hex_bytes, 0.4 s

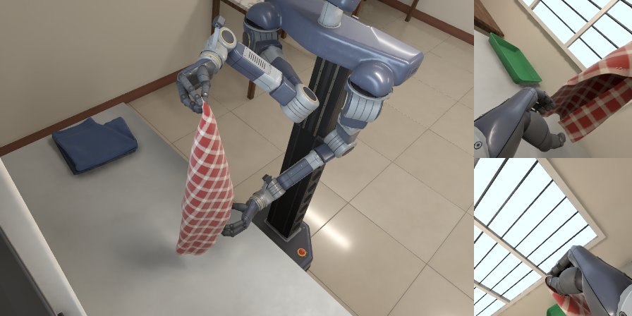R -28 573 688, 33 14 -93, -94 0 -34, 0, tips 13 42 124, 17 51 126, 3 52 125, -12 47 122, -27 49 109. L 48 1089 707, -99 6 -12, -12 0 99, 54, tips 15 -13 124, 21 -81 125, 4 -82 125, -13 -82 122, -28 -84 109. Base. Camera 1293, 7 74 67, 100 -10 0

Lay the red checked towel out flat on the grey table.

800800800800800800FFF8008008008008008008008008008008008008008008008087B19437198258026F9800800800800800800800800800800800800800800800800800800
